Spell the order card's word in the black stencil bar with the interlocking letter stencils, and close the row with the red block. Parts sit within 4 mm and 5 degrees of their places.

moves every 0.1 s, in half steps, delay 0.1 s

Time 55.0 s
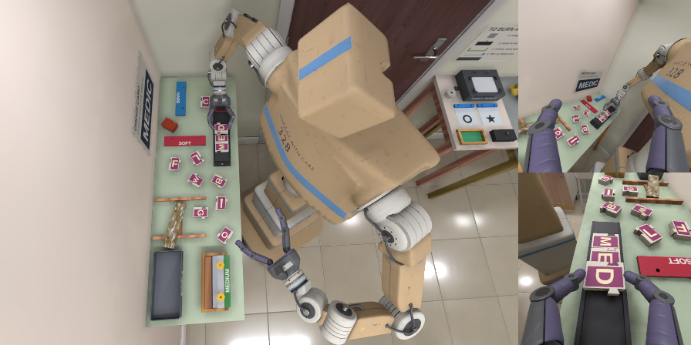C571 R476803406505566425400500493055t500464646i500536646e495702451 L514707278442507581573459555126t500575646i500426647e609712223

R502506500
R502508500
R502508500
R502506498
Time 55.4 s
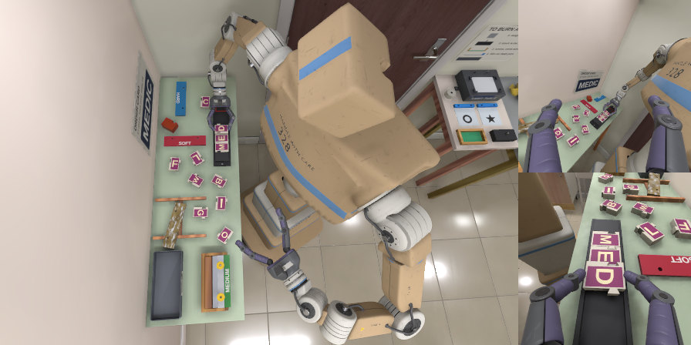C571 R476805406505566425400500494055t500464646i500536646e495704450 L514707278442507581573459555126t500575646i500426647e609712223

R504506499
R502506498
R502506500
R502506500
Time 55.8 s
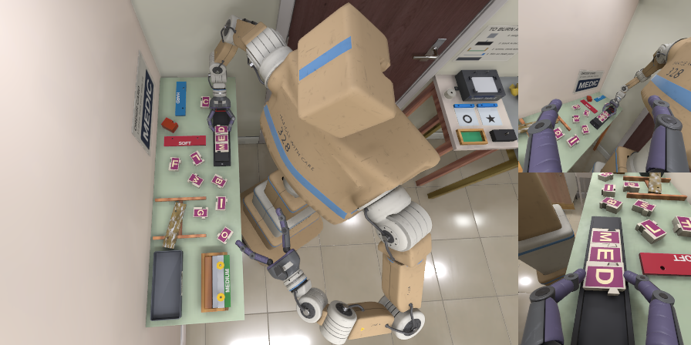C571 R476807406505566425400500493055t500464646i500536646e494706448 L514707278442507581573459555126t500575646i500426647e609712223

hold
hold
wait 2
Rt500509499i500486498
Rt500502500i500497500
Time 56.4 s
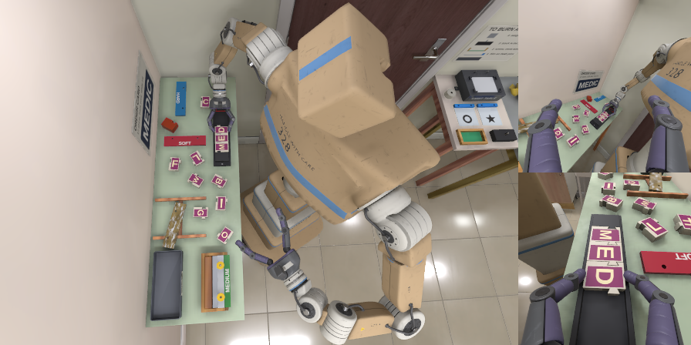C571 R476808406505566425400500493056t500463646i500536647e494707447 L514707278442507581573459555126t500575646i500426647e609712223

Rt500499500i500501500
Rt500497500i500503500
Rt500497500i500503500
hold
Rt500498500
Ri500501500
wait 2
R504494501
R504480501
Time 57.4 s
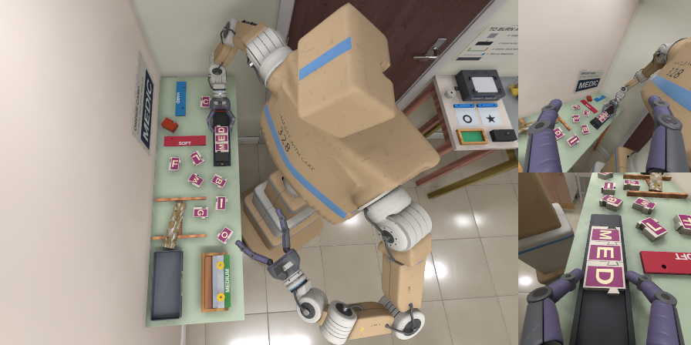C571 R476808406505566425400500493064t500459646i500540647e494707447 L514707278442507581573459555126t500575646i500426647e609712223

R499466496
R488456481500506500500
R474454461500514500500e510464527
R458458441500522502500e512476519
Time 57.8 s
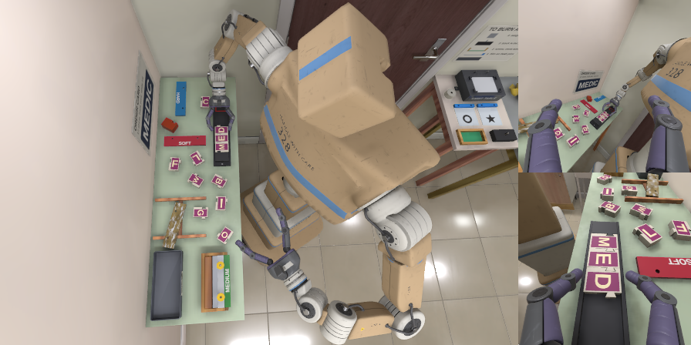C571 R474803404504566425400500495064t500459646i500540647e496701452 L514707278442507581573459555126t500575646i500426647e609712223

R449466427500530502500
R446474422502534500500
R447478420502534500500
R448482420502534500500
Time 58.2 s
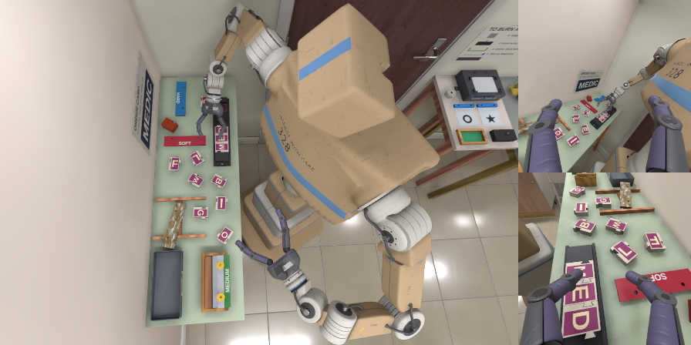C571 R464796390489567426401500515064t500459646i500540647e499699454 L514707278442507581573459555126t500575646i500426647e609712223

R456486424500536500500
R460488425500536500500
R465490430502536500500
R470492434502536500500
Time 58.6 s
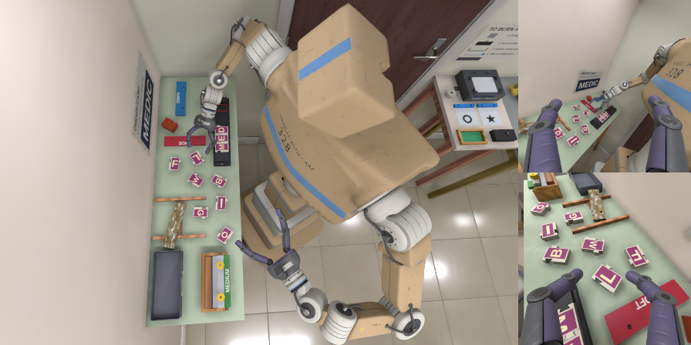C571 R452793373470567432408500540064t500459646i500540647e504708449 L514707278442507581573459555126t500575646i500426647e609712223

R475494437502536500500
R481496440502534500500
R484498443502534500500
R488498446500536500500
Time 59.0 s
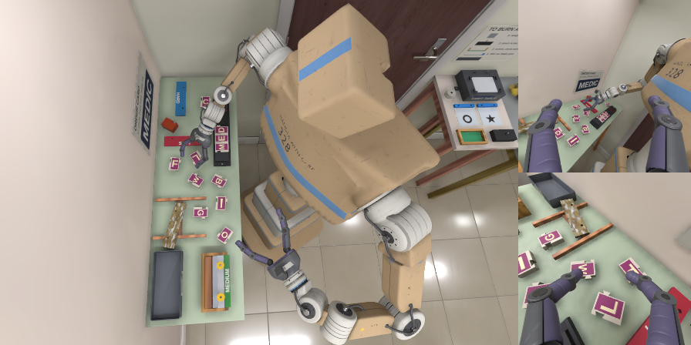C571 R446792359454568443422500563064t500459646i500540647e510720439 L514707278442507581573459555126t500575646i500426647e609712223

R493498449500536498500e534546424
R499500452502536498500e535540420
R504504456502536500500
R509506461502536500500
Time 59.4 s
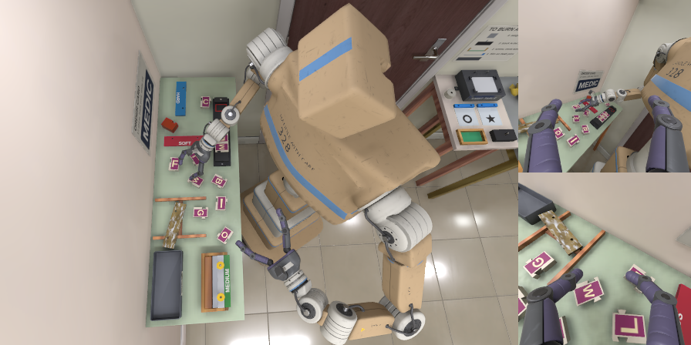C571 R443792348442569458441500581064t500459646i500540647e518730423 L514707278442507581573459555126t500575646i500426647e609712223

R512506466502534498500
R513508472500530498500
R513510478500524500500
R511508486502518500500
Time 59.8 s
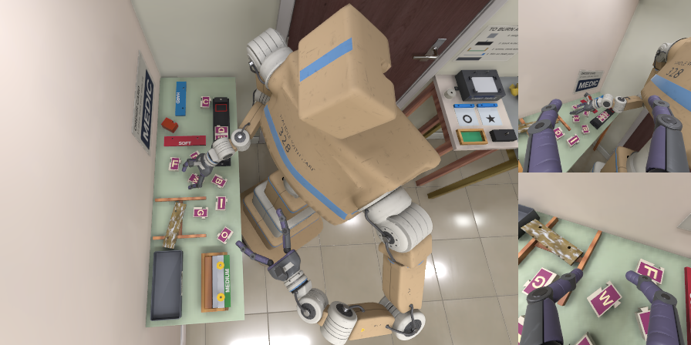C571 R445794341435570472461500592064t500459646i500540647e525735404 L514707278442507581573459555126t500575646i500426647e609712223

R510510492502514500500
R507508497500508500500
R504506499
hold
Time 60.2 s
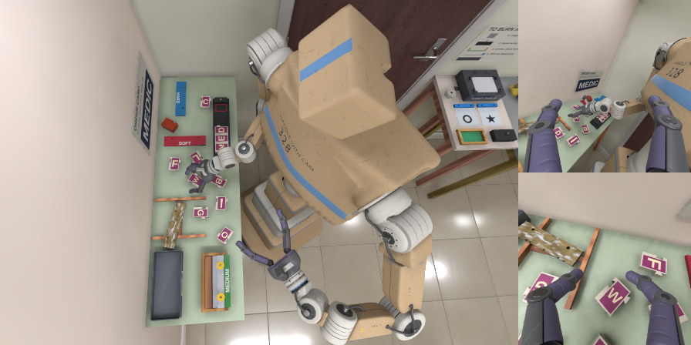C571 R447797338432571481473500596064t500459646i500540647e527736396 L514707278442507581573459555126t500575646i500426647e610712223

hold
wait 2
R499498504
R499498506
hold
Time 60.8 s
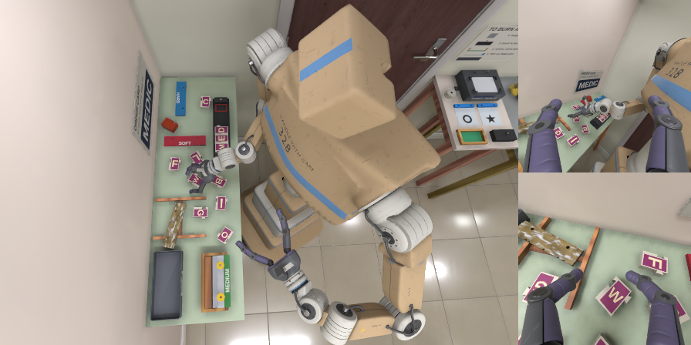C571 R447797338432571481473500596064t500459646i500540647e527736396 L514707278442507581573459555126t500575646i500426647e610712223

hold
hold
B499503498
B498511493
B497522486
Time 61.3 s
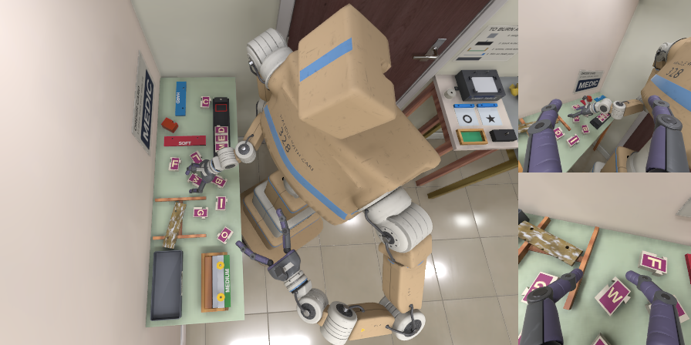C571 R447797338432571481473500596064t500459646i500540647e528736396 L514707278443507582573459555126t500575646i500426647e610712223

B496532479
B495540474
B495547470
B494551467
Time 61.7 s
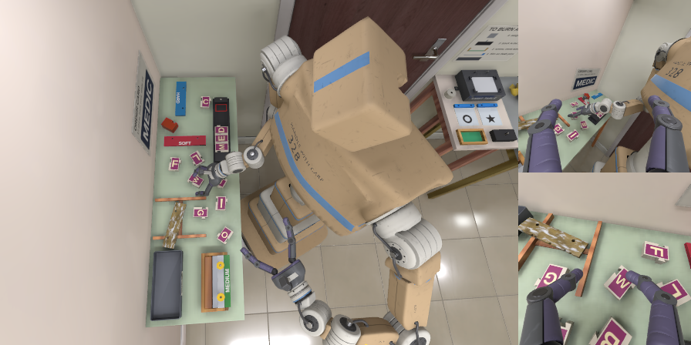C571 R456797335431571485479500598064t500459646i500540647e540736387 L519707271447507585576459551126t500575646i500426647e612712210

B494554465
B494553467
B494552467
B494547470
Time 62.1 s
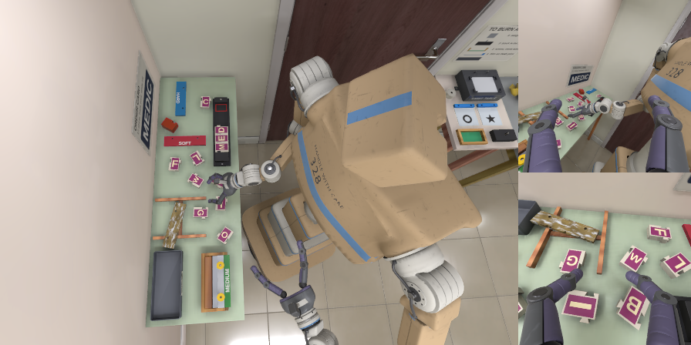C571 R470797327430571492489500599064t500459646i500540647e559736371 L527707257456507590581459543126t500575646i500426647e612712188

B495541474
B496532480
B497523485
B498512492
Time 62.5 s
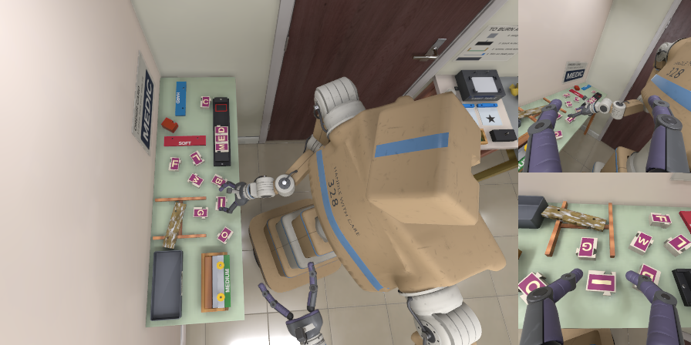C571 R481797320429571498496500600064t500459646i500540647e573736357 L532707246463507593583459537126t500575646i500426647e611712170

hold
hold
hold
hold
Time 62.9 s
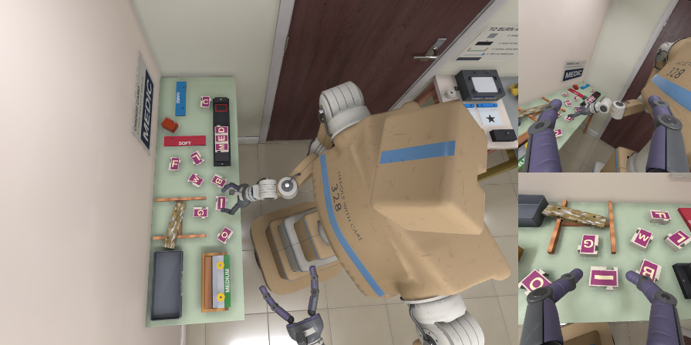C571 R483797320429571499498500600064t500459646i500540647e575736355 L533707244465507593584459535126t500575646i500426647e611712167

hold
R498506502
R491518502500502500500
R489526502 L501496506
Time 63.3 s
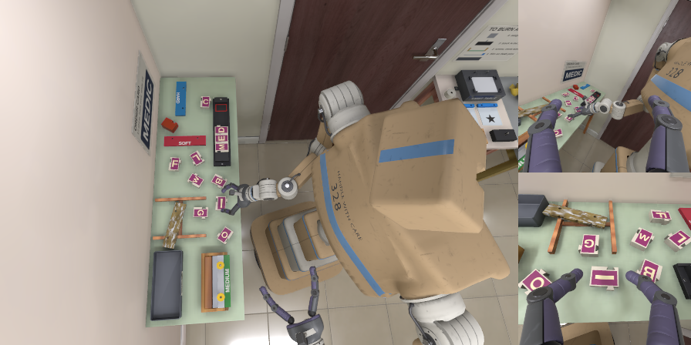C571 R483798319429571499498500600064t500459646i500540647e575736355 L533707243465507593584459535126t500575646i500426647e612712167

R489530502
R493534503
R498532502
R502530502
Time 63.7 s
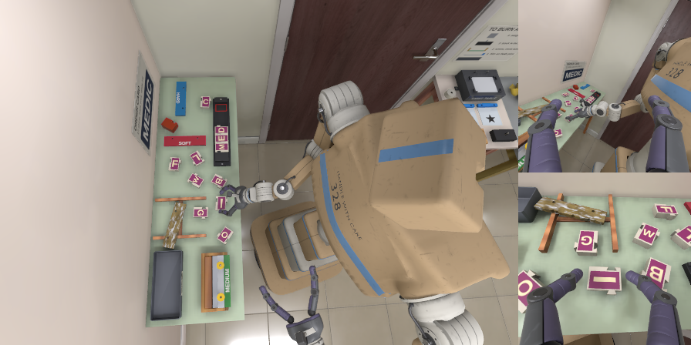C571 R480805319429571500499499600064t500459646i500540647e571736352 L533707244465507593584459535126t500575646i500426647e611712167

R502524502
R500516502
R500508502
R502502502
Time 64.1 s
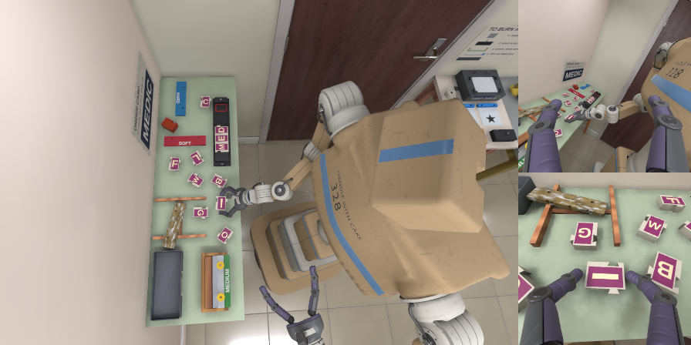C571 R480810319429571500499500600064t500459646i500540647e569736351 L533707244465507593584459535126t500575646i500426647e612712167

hold
hold
hold
R502498502498502500500t500505500i500495500
R501500504
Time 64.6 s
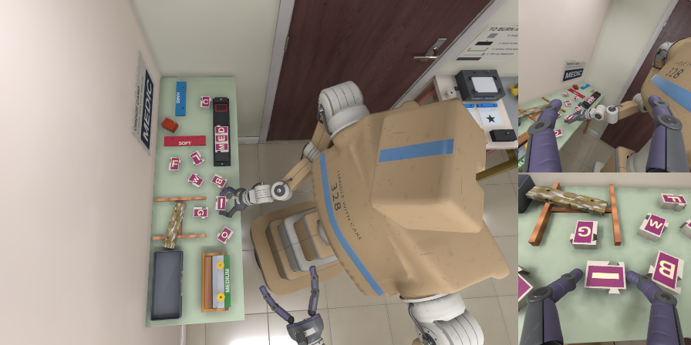C571 R480811319429571500499500600064t500459646i500540647e569736350 L533707244465507593584459535126t500575646i500426647e612712167

Rt500505500i500495500
Rt500501500i500499500
Rt500506499i500491499
Rt500511498i500483497
R502496502t500514497i500479495
R502484502i500480496
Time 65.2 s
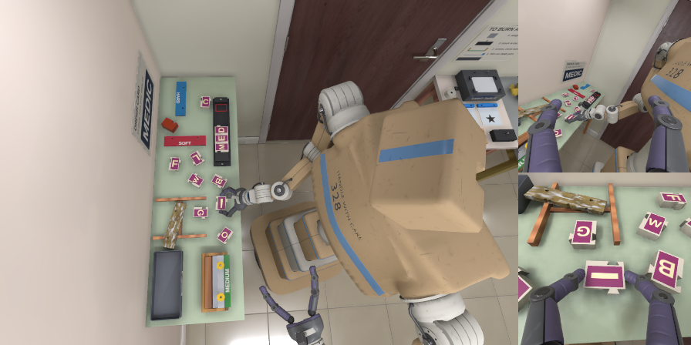C571 R480811319429571500500500600055t500464646i500536646e569736350 L533707244465507593584459535126t500575646i500426647e612712167

R500470502t500515497i500479495
R500454502
R502446500e511500513
R502452502
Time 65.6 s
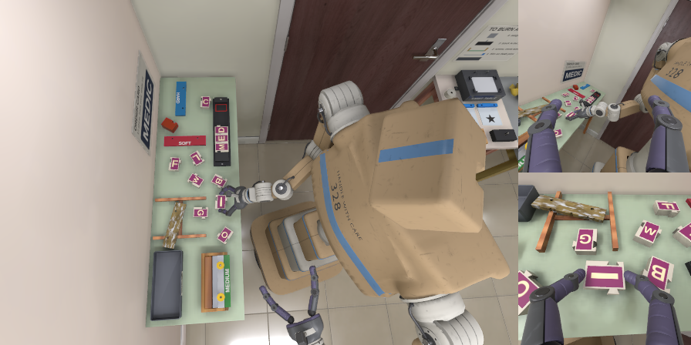C571 R480804319429571500500500600055t500464646i500535646e572736352 L533707244465507593584459535126t500575646i500426647e612712167

R502466502
R500482502
hold
hold
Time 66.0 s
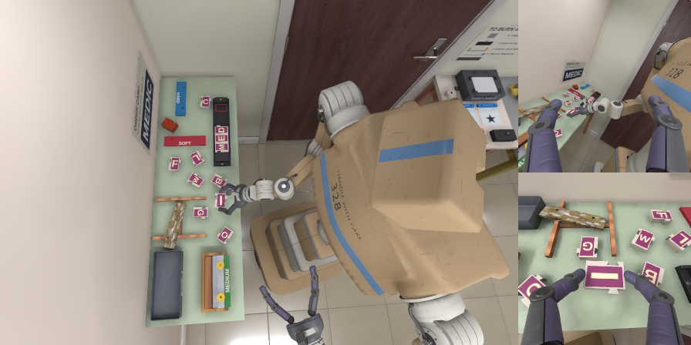C571 R480798319430571500500500600055t500464646i500535646e573736353 L533707244465507593584459535126t500575646i500426647e612712167

R502498502
hold
B501493505
B503481513
B505468521
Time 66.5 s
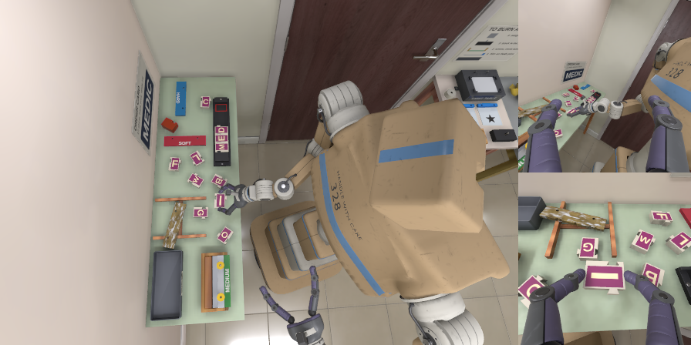C571 R479798319429571499499500600055t500464646i500535646e572736354 L533707244464507593584459536126t500575646i500426647e612712168

B507456529
B509447535
B510442538
B511439540
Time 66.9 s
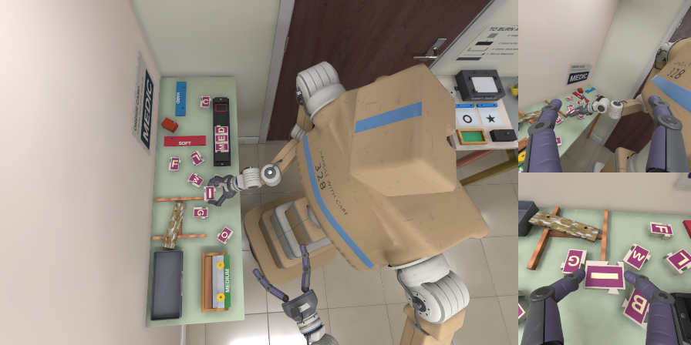C571 R467798328430571492490500599055t500464646i500535646e558736369 L526707258455507589580459543126t500575646i500426647e612712186

B511440540
B510443538
B509452532
B507462525
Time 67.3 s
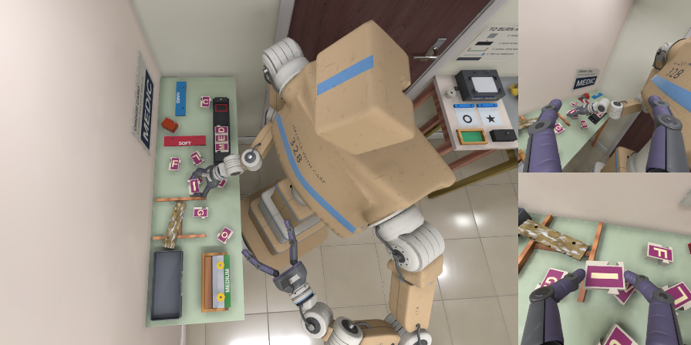C571 R450798335431571484478501598055t500464646i500535646e536736386 L518707273445507583575459552126t500575646i500426647e612712212

B504474518
B501488508
hold
hold
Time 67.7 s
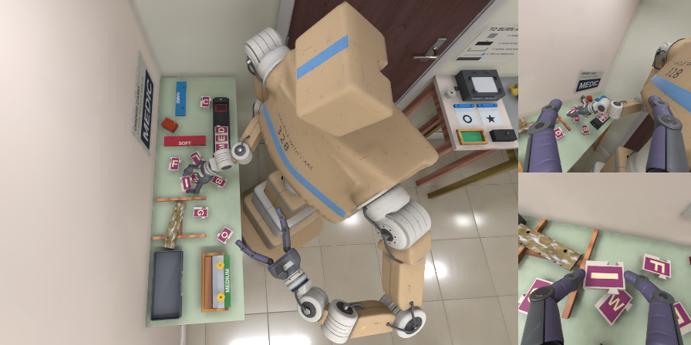C571 R444798337432571481474501597055t500464646i500535646e525736394 L514707278442507581572459556126t500575646i500426647e611712224

hold
hold
hold
hold
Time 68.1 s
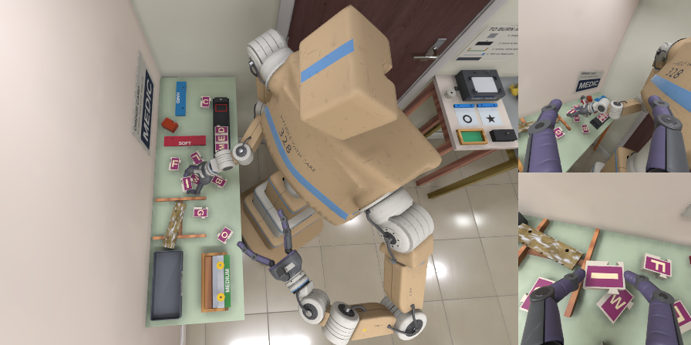C571 R445798337432571482474500597055t500464646i500535646e525736394 L515707277442507581572459555126t500575646i500426647e610712224

hold
hold
hold
R503496513500494500500
